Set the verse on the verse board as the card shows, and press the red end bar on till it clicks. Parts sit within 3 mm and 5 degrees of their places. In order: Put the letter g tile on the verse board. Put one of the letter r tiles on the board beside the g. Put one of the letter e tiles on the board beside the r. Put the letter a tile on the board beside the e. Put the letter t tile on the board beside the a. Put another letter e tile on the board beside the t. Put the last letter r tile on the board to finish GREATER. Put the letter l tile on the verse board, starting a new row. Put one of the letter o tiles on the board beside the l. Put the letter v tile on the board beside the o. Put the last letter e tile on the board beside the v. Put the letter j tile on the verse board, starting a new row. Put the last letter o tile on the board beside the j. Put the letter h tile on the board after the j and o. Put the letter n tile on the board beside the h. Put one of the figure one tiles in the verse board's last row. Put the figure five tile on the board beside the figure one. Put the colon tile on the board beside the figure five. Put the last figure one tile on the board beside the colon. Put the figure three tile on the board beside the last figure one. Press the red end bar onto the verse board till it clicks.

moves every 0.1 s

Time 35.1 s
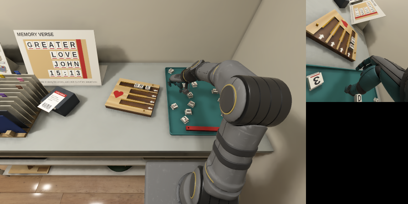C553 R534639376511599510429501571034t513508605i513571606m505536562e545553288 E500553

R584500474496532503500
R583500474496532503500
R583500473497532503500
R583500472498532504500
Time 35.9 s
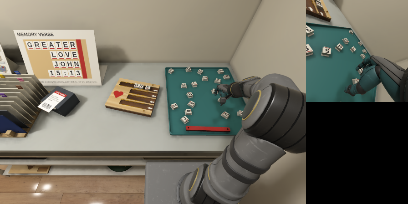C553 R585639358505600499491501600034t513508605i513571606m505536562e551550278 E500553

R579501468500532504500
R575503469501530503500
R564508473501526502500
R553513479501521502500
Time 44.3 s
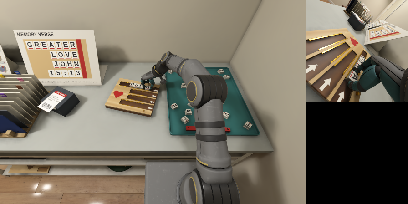C553 R494650388500600500403500525015t513519605i513556606m506538553e537575314 E500553

R501483500t500498500i500502500
R505476498500504500500t500495500i500507500m500500501
R510474497499509500500t500490500i500512499m500500503
R521477493498518499500t500488500i500514499m500500505
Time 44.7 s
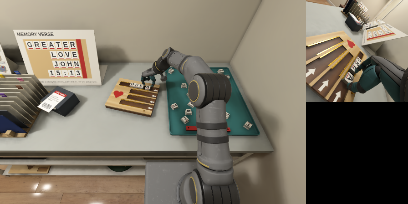C553 R495644388500600500404500528022t512515605i512562606m506538554e538572311 E500553

R532482490497527499500t500492500i500510499m500500505
R543489487496536498500t500497500i500505500m500500505
R550494484496544498500m500499504
R555498483496548497500m500499504
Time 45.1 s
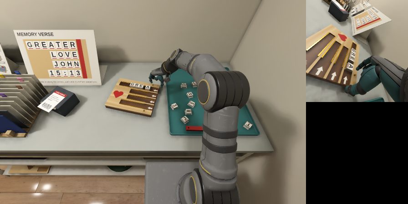C553 R506640384501600496419503558034t512508605i512572605m506537560e539562302 E500553

R557499482496550497500
R558499481496550496500
R558499481496550496500i500499500
R557499480497550496500
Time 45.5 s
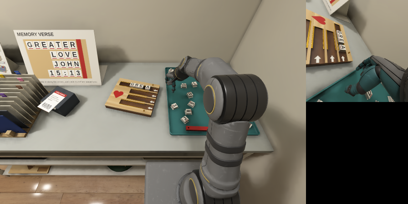C553 R526639378501600490467509594033t512508605i512571605m506536562e538554291 E500553

R557499480497551495500
R557499479498551495500
R558499478498551495500
R558499477499550495500e481498488
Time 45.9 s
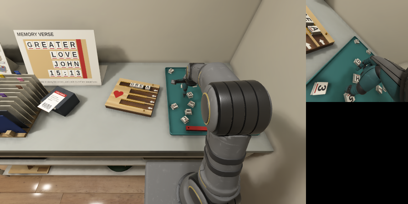C553 R543639370499599488522512597033t512508605i512571605m506536562e534551283 E500553

R558500476499550494500e480500494
R558499474499551494500e479503498
R559499473499551494500
R559498472499551494500
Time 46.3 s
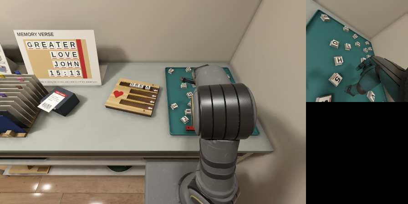C553 R561640362496599488569511571033t512508605i512571605m506536562e529551282 E500553

R558498471500551494500
R558498470500551494500
R557499469501551494500
R558499468501551494500
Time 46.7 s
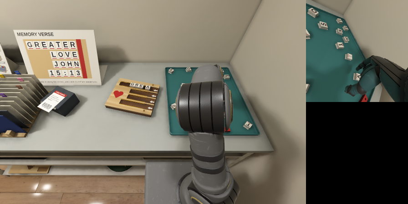C553 R579639353495599491597507524033t512508605i512571605m506536562e524554286 E500553

R557499467501551494500
R557499466502550494500
R556500465502550495500
R555501466502549495500
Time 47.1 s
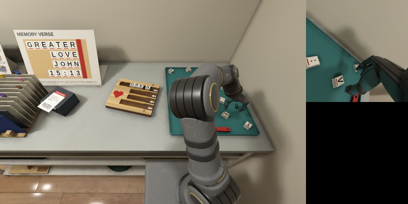C553 R597639342497600496595502469033t512508605i512571605m506536562e522560296 E500553

R552503468503546496500
R544508472502540497500
R536513476502532497500
R525516482501523498500
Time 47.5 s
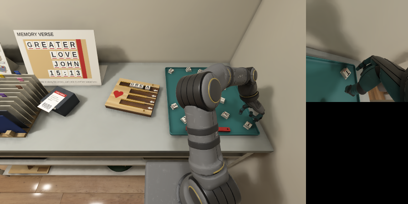C553 R610642333499600499574500432033t512508605i512571605m506536562e528567306 E500553

R517515486501514499500
R509511491501507499500
R504507494
hold
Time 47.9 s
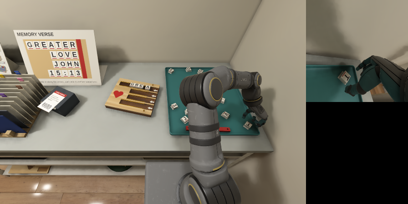C553 R614646330500600500567500426033t512508605i512571605m506536562e531570310 E500553

R501501499
R501500500500500500500
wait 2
R504508502t500502500i500498500
R507516503t500505500i500496500
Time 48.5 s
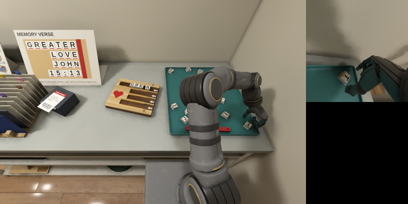C553 R614646330500600500567500426033t512508605i512571605m506536562e532570310 E500553

R508521503i500496500
R506521502t500504500i500495500
R503517501t500504500i500495500
R502512501t500504500i500495500
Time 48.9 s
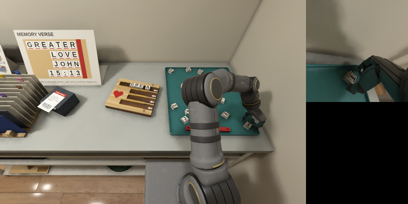C553 R616652331500600500567500426025t513513605i512565606m506536562e534574313 E500553

R501507501t500504500i500494500
Rt500504500i500494500
Rt500504500i500494500
Rt500505500i500494500
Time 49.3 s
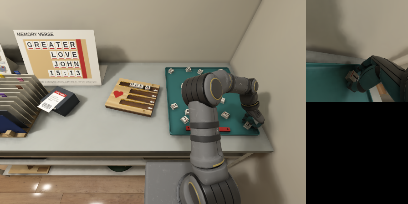C553 R616654331500600500567500426019t513517605i512559606m506536562e534575314 E500553

Rt500505500i501494500
R500497500t500505500i501494500
R500490500t500502499i500496499
R500481500500499500500t501507498i501492497m500500499
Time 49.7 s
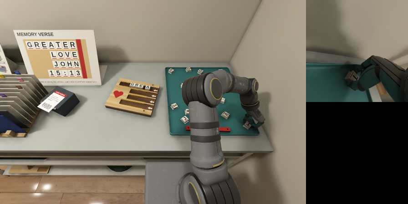C553 R616654331500600500567500426014t513520605i513555606m506536562e534574313 E500553

R497475503499496501500t501512497i502488496m500500497
R492472507499491501500t501514497i502488496
R483474514499482501500m500500497
R473476520499473501500m500500497
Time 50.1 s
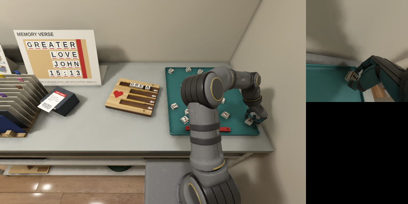C553 R614645333499600499573500432012t513521605i513554605m506537560e532570309 E500553

R464480527498463502500
R457484532498457503500m500500497
R453490536498452504500
R451494536499451504500
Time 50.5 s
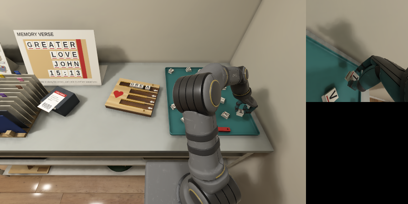C553 R602640342498600497595501468012t513521605i513554605m506537556e525562299 E500553

R450498536499450505500m500500498
R450499535500450505500
R450500535500450506500
R450500533501450506500m500501498
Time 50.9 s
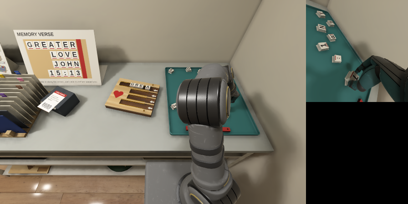C553 R588640352495600494599505515012t513521605i513554605m506537555e525555289 E500553

R449500532501450506500
R449499530502450507500
R449499528502450507500
R449499527502450507500
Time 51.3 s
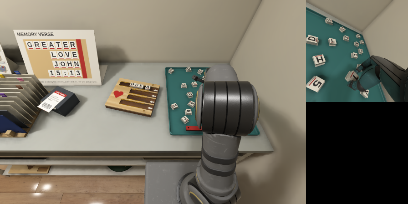C553 R570640363492599491571512569013t513521605i513554605m506538553e532551283 E500553

R449498525502450507500
R449498524503450508500
R448498522503450508500
R448499521504450508500
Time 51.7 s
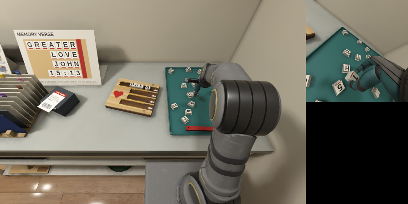C553 R556640369491599488530514594013t513521605i513554605m506538553e538551284 E500553

R447499520503450508500
R446500519503450508500
R446499519503450509500
R446499518503449508500
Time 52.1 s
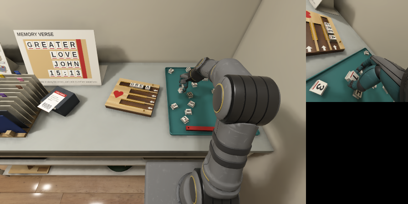C553 R539640375492599486477512596013t513521605i513554605m506538553e542554290 E500553

R446499517503449508500
R446500515503450507500
R447500514503451507500
R450501513503454506500
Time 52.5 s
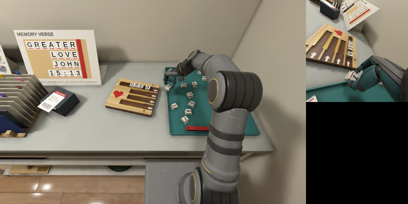C553 R520639381493599484424505565013t513521605i513554605m506538553e544562302 E500553

R457503511503460504500
R465505509503468503500
R475509507502478502500
R483510506501486502500
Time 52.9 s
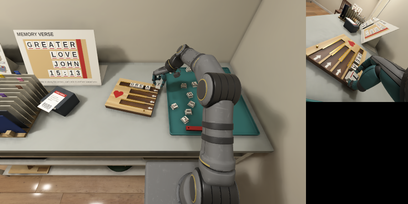C553 R507641384496599485405501531013t513521605i513554605m506538553e543572312 E500553

R490510504
hold
R498503501
hold
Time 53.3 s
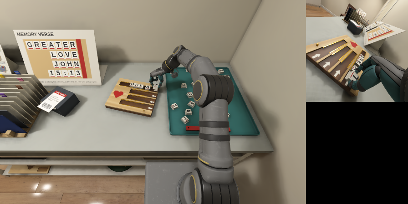C553 R505643385496599485403500525013t513521605i513554605m506538553e542576314 E500553

R500500500
hold
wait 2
R500506499
R500512499500499499500t502513497
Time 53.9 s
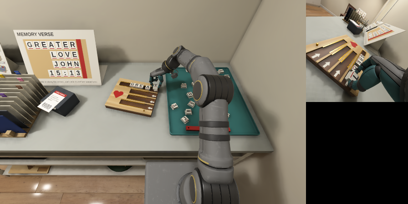C553 R505644385496599485403500525013t513521605i513554605m506538553e542576314 E500553

R500515499
R500513500
R501509502
R501505503501500500500
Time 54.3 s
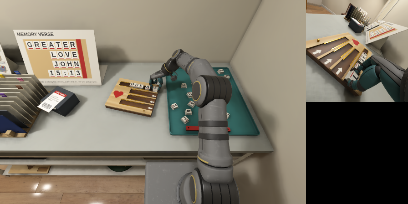C553 R505648385497599485403501524013t514521605i513554605m506538553e542577315 E500553

R501503502505500499500
R500503499511500498500e497484490
R499503497513500497500
R497503497512500497500
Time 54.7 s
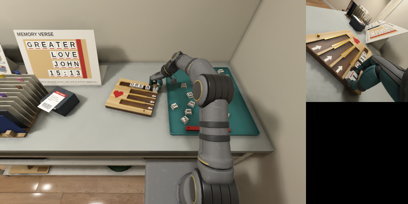C553 R504650386499600495403500524013t514521605i513554605m506538553e541574313 E500553

R493502499
R488501501504500499500
R484500502
R483500504
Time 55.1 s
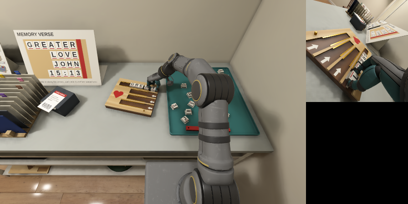C553 R501650386500600500403500525013t513521605i513554605m506538553e540572312 E500553

R482500504
R482500504
R484500504
R487500503
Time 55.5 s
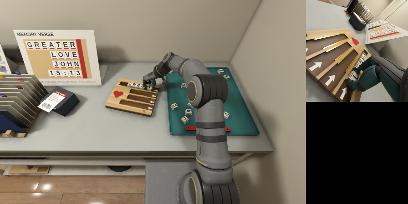C553 R495650388500600500403500524013t513521605i513554605m506538553e537574313 E500553

R492500502
hold
hold
hold
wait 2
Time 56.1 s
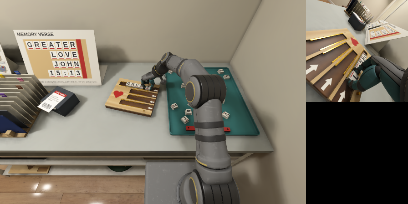C553 R494650388500600500403500525013t513521605i513554605m506538553e536575313 E500553

Rt501510498i501492498
Rt500503499i500497499
R500499500t500499500i500501500
R500498500t500499500i500501500
R501491500t500498500i500502500
R501484501t500498500i500502500
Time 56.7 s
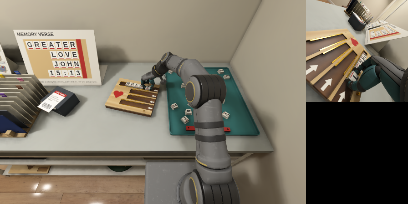C553 R494649388500600500403500525016t513519605i513556605m506538553e536574313 E500553

R505476504502502499500t500495500i500507500m500500501
R509474509503504499500t500496500i500506500m500499505
R518476518507508498500t500498500m500500505
R528482528510511497500m500500505
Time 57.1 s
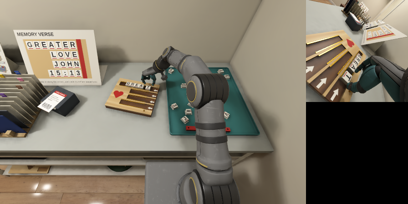C553 R495643390501600502404500527022t513515605i513562605m506537555e536572311 E500553

R538489538513515495500t500501500m499500505
R545494545515518494500
R548498550517520492500m500499503
R549499552517521491500
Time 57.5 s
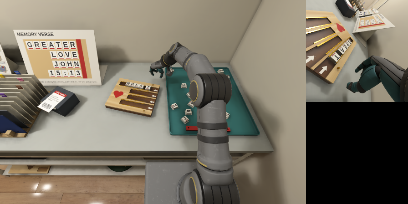C553 R509640404509598516410501544022t513516605i513563605m505537561e538572312 E500553

R548502551517520490500m500500501
R546505549515519490500
R540510543513516491500
R532514536511514492500
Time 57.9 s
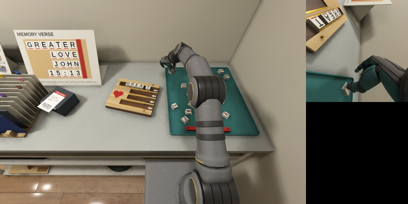C553 R524641419524593528422501562021t513516605i513563605m505536562e538578316 E500553

R522515527508510494500
R514514520505506496500
R508510513503503498500
R504506508
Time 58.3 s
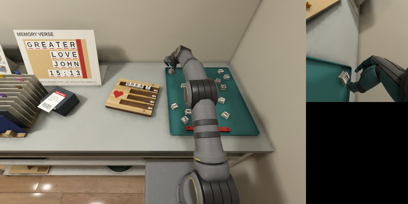C553 R530645427531589532427501569021t513516605i513563605m505537562e537585319 E500553

hold
R501501501
hold
hold
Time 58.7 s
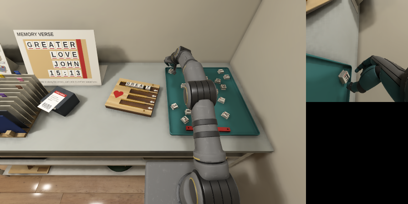C553 R530646428531589533428500569021t513516605i513563605m505537562e537586320 E500553

hold
R501504502
R501508503
R502511504
R502511504
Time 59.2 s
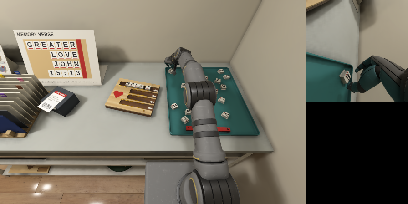C553 R530648428531589533428500569021t513516605i513563605m505537562e537588321 E500553

R502510504
R502510503
R501511502
R501512501
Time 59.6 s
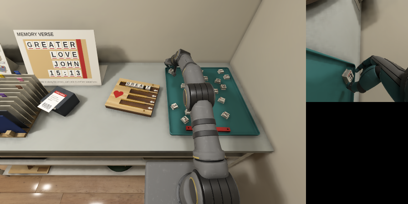C553 R531651429531589533428500569021t513516605i513563605m505537562e538591322 E500553

R501511501
R501508501
R501504500
hold
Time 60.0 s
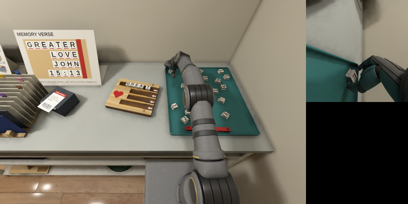C553 R531654430531589533428500569021t513516605i513563605m505537562e538593322 E500553

hold
hold
Rt500503500i500497500
Rt500505500i500495500
Rt500505500
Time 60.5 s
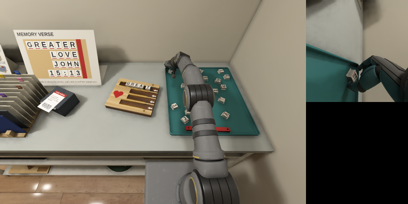C553 R531654430531589533428500569017t513519605i513560605m505537562e538593322 E500553

Rt500505500i500495500
Rt500505500i500495500
R500497500t500505500i500495500
R500490500t500503499i500497499
R500481499500499500500t500507498i501493498m500500498
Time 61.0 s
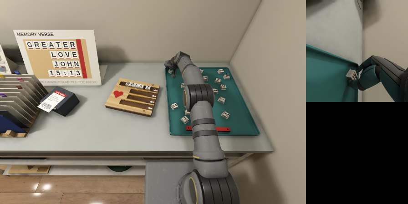C553 R531654430531589533428500569013t513522605i513557606m505537562e538592322 E500553

R498474495500498500500t501511496i502488496m500500497
R495471488499496500500t501512497
R489473476498493501500t501512497i502488497m500500497
R482475464497489502500m500500497
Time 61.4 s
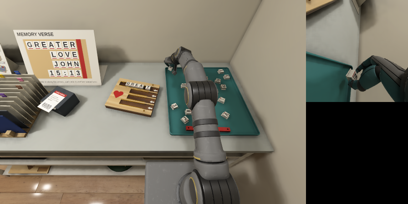C553 R530646427530589533425500566011t513522604i513556605m505537559e538585319 E500553

R475479451496485503500
R470483442495482504500m500500497e508451467
R466488436494480504500
R465493434494479503500
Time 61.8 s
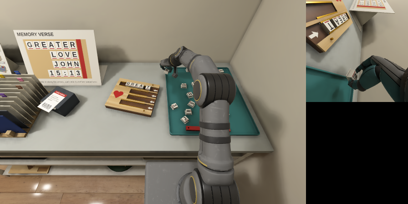C553 R522641413523591534416500555011t513523604i514556605m505537556e540570310 E500553

R467497435494480503500m500500498
R468500438494481502500
R473503447494483502500
R477506457495486502500m500501499
